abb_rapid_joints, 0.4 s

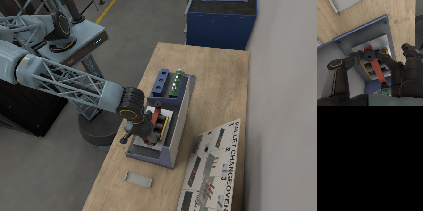R joints 49 61 59 96 121 -60 34, 756 -132 106, 0 1 -100, -100 7 0, 29, tips 0 -29 175, 30 95 176, 0 23 177, -30 97 175. Torso joints 558. Camera 1067 -305 849, -41 38 -83, 79 61 -11
MoveAbsJ [48.5,61.0,59.0,95.6,120.8,-60.3,34.3], vmax, fine, tool0;
g_MoveTo 28.6;
Set_thumb [0.0,-29.2,174.8];
Set_index [30.3,94.9,176.2];
Set_middle [0.0,22.6,177.0];
Set_ring [-30.3,97.0,175.4];
Set_torso [558.5];

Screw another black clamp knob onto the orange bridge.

MoveAbsJ [48.6,61.3,59.2,95.6,120.4,-60.4,32.1], vmax, fine, tool0;
g_MoveTo 31.0;
Set_thumb [0.0,-30.8,174.8];
Set_index [30.3,95.4,176.0];
Set_middle [0.0,23.8,177.1];
Set_ring [-30.3,95.1,176.1];
